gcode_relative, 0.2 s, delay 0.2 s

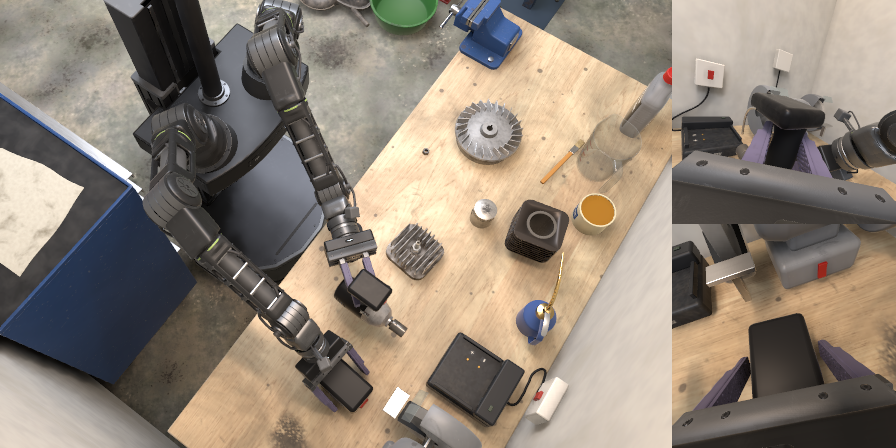R 731 -445 26, 64 -8 -76, -12 -99 0, 100. L 664 -284 181, 79 -62 -1, -62 -79 0, 34. Camera 810 -630 1525, -21 31 -93, 82 58 1

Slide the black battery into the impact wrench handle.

T1 G91 G1 X-0.6 Y-0.4 Z-0.2 A0.1 B0.2 C0.0 S60.0
T2 G91 G1 X0.0 Y-0.1 Z0.0 A0.0 B0.0 C0.0 S0.0
